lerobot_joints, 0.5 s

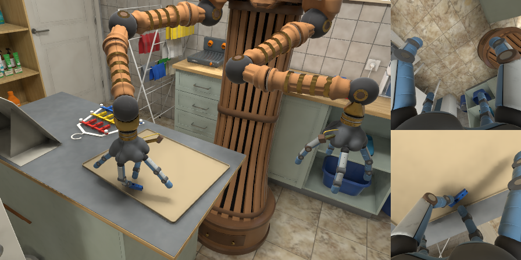R joints 37 88 -116 75 95 -64 37, 785 -287 45, -1 0 -100, 100 1 -1, 20, tips 0 -20 179, 146 0 157, 0 20 179, -146 0 158. L joints -41 71 92 117 -72 -97 16, 580 377 150, 0 0 -100, 0 -100 0, 195, tips 0 110 179, 110 0 179, 0 -110 179, -110 0 179. Torso joints 455. Base. Camera 1440 141 704, -83 -25 -50, -32 94 6
{"right_j1.pos": 37.0, "right_j2.pos": 87.9, "right_j3.pos": -116.2, "right_j4.pos": 75.1, "right_j5.pos": 95.1, "right_j6.pos": -64.1, "right_j7.pos": 36.7, "right_grip.pos": 10, "right_thumb_x.pos": 0.0, "right_thumb_y.pos": -19.8, "right_thumb_z.pos": 178.9, "right_index_x.pos": 145.9, "right_index_y.pos": 0.0, "right_index_z.pos": 157.4, "right_middle_x.pos": -0.3, "right_middle_y.pos": 19.5, "right_middle_z.pos": 178.5, "right_ring_x.pos": -145.8, "right_ring_y.pos": 0.1, "right_ring_z.pos": 157.7, "left_j1.pos": -41.4, "left_j2.pos": 71.1, "left_j3.pos": 91.6, "left_j4.pos": 116.6, "left_j5.pos": -72.1, "left_j6.pos": -97.0, "left_j7.pos": 15.6, "left_grip.pos": 100, "left_thumb_x.pos": 0.0, "left_thumb_y.pos": 109.8, "left_thumb_z.pos": 178.8, "left_index_x.pos": 109.8, "left_index_y.pos": 0.0, "left_index_z.pos": 178.8, "left_middle_x.pos": 0.0, "left_middle_y.pos": -109.8, "left_middle_z.pos": 178.8, "left_ring_x.pos": -109.8, "left_ring_y.pos": 0.0, "left_ring_z.pos": 178.8, "t1.pos": 455.4, "forward.pos": 0.0, "left.pos": 0.0, "turn_left.pos": 0.0}

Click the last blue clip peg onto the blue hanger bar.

{"right_j1.pos": 36.3, "right_j2.pos": 86.4, "right_j3.pos": -117.3, "right_j4.pos": 73.5, "right_j5.pos": 94.6, "right_j6.pos": -62.7, "right_j7.pos": 36.3, "right_grip.pos": 10, "right_thumb_x.pos": 0.0, "right_thumb_y.pos": -19.8, "right_thumb_z.pos": 178.1, "right_index_x.pos": 145.8, "right_index_y.pos": 0.0, "right_index_z.pos": 157.5, "right_middle_x.pos": -0.3, "right_middle_y.pos": 19.2, "right_middle_z.pos": 178.4, "right_ring_x.pos": -146.5, "right_ring_y.pos": 0.1, "right_ring_z.pos": 156.9, "left_j1.pos": -41.4, "left_j2.pos": 71.1, "left_j3.pos": 91.5, "left_j4.pos": 116.6, "left_j5.pos": -72.2, "left_j6.pos": -97.0, "left_j7.pos": 15.6, "left_grip.pos": 100, "left_thumb_x.pos": 0.0, "left_thumb_y.pos": 109.8, "left_thumb_z.pos": 178.8, "left_index_x.pos": 109.9, "left_index_y.pos": 0.0, "left_index_z.pos": 178.8, "left_middle_x.pos": 0.0, "left_middle_y.pos": -109.9, "left_middle_z.pos": 178.8, "left_ring_x.pos": -109.8, "left_ring_y.pos": 0.0, "left_ring_z.pos": 178.8, "t1.pos": 455.2, "forward.pos": 0.0, "left.pos": -0.1, "turn_left.pos": 0.0}
